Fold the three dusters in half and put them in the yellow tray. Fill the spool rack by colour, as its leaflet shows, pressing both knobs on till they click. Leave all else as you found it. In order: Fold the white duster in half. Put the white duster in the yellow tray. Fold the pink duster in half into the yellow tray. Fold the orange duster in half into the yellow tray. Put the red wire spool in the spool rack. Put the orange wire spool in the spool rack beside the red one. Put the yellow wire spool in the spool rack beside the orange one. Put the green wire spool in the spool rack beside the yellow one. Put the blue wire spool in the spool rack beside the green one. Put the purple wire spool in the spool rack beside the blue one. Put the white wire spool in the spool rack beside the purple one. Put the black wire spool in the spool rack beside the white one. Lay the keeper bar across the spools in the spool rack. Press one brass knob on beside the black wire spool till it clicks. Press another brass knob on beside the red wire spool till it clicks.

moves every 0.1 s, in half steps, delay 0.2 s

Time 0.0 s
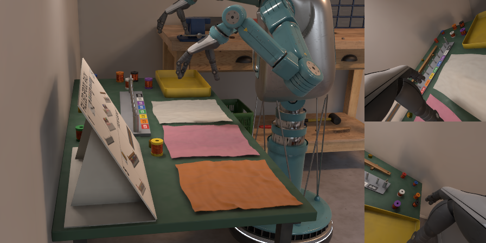C519 R491574735500600500402500520096t515488623i521606624m504606625e536535800 L517590612500600500598500480096t515512623i521394624m504394625e596584595

hold
B498500505
B492500517
B484500533
B476500548
B471500559
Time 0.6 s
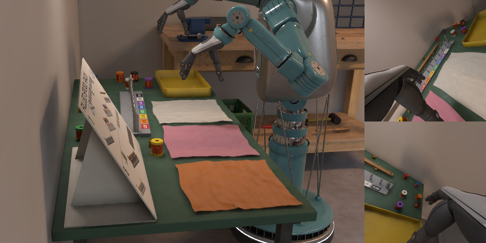C519 R492574730500600500401500517096t515488623i521606624m504606625e536535798 L522590609500600500599500483096t515512623i521394624m504394625e600584594

B468500565
B467500567
B468500565
B471500558
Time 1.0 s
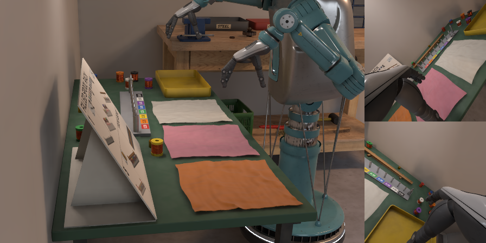C519 R504574705500600500400500498096t515488623i521606624m504606625e534535781 L556590591500600500600500501096t515512623i521394624m504394625e632584591

B477500547
B484500534
B492500517
hold
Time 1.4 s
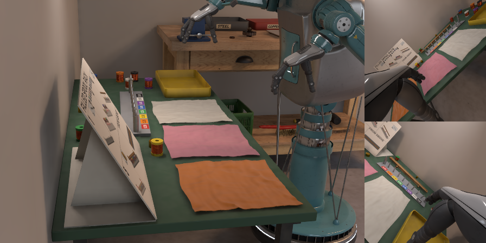C519 R519574684500600500402500482096t515488623i521606624m504606625e536535763 L589590580500600500598500518096t515512623i521394624m504394625e666584594

hold
hold
hold
hold
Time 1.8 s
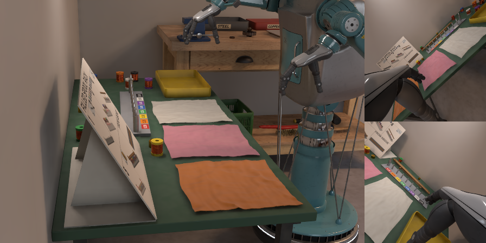C519 R520574682500600500402500480096t515488623i521606624m504606625e537535760 L592590580500600500598500519096t515512623i521394624m504394625e672584595

hold
L497500502m500501500
R496506498t500506501i500494501m500494500 L486504508t500494501i500506501m500506500
R494514494t500511501i500489501m500488500 L470508516t500489501i500511501m500512500
R490524492t500511501i500488501m500488500 L450512526t500489501i500512501m500512500
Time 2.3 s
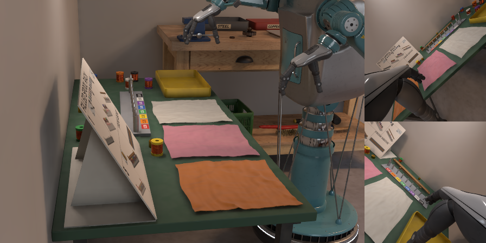C519 R521574682500600500402500480096t515488623i521605624m504606625e537535760 L591590580500600500598500520096t515512623i521395624m504394625e671584595

R486530490t500512500i500489500m500488500 L434514534t500488500i500511500m500512500
R483536487t500506501i500497500m500499500 L422516541t500494501i500503500m500501500
R482538486t501521500i500488500m500494500 L415520545t500479500i500512500m500506500
R482540486t500502500i500498500m500497500 L411520546t500498500i500502500m500503500
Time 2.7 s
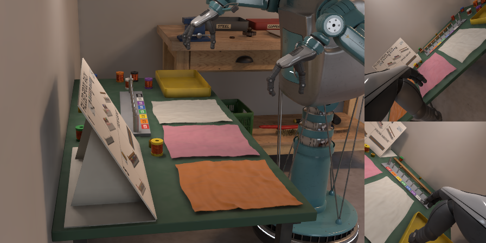C519 R518579680500600500402500480074t515502624i521591626m504592625e536538759 L580593586500600500598500519074t515498624i521409626m504409625e667581590

R482540486t500514499i500491500m500493500 L411520546t501486499i500509500m500507500
R484534489t499493499i500503500m500499500 L424516540t500507499i500497500m500501500
R488528491 L438514533
R490524492 L447510528
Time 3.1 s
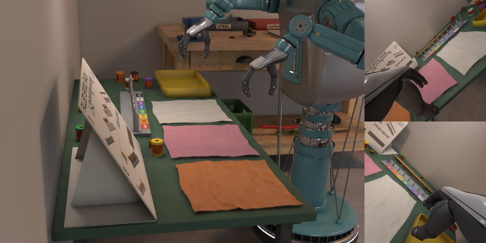C519 R514588677500600500402500480057t515514625i521584626m504587625e536543756 L562597596501600500598499519057t516486625i521416626m504413625e654569579

R489524490t500496500 L448510525499498503500e429332480
R488526491e502508492 L443512526t500502500e410336499
R488528491 L438516533
R486528490 L431516540503502501500
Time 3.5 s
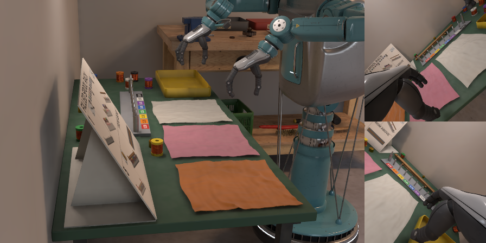C519 R512593675500600500402500480067t515506624i521587626m504588625e537546754 L551599601500600499598500521066t515494624i521412626m504412625e641542572

R485536488 L421518544
R483540487 L412522548
R484542489 L410526549
R486552490 L420538545
